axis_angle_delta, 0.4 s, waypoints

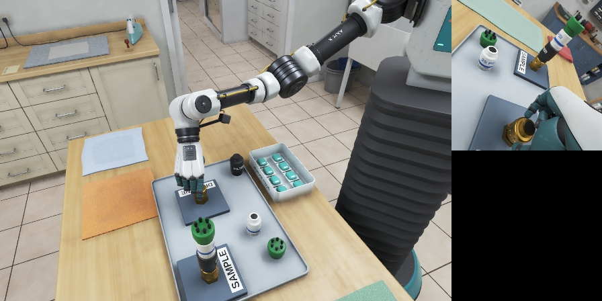R 549 -487 70, 0 0 -100, 82 58 0, 27, tips 15 18 124, 15 75 125, 7 43 74, -10 40 66, -21 39 60. Base. Camera 970 -123 656, -65 -42 -64, -51 86 -5

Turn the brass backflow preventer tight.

position: -0.1 0.0 0.0; rotation: -0.56 0.48 -0.68 0.3; gripper: 2.0; thumb: 0.0 0.5 0.0; index: 0.0 -0.5 0.0; middle: 0.0 0.0 0.0; ring: 0.0 0.0 -0.1; little: 0.0 0.0 0.0
base: 0.0 0.0 0.0
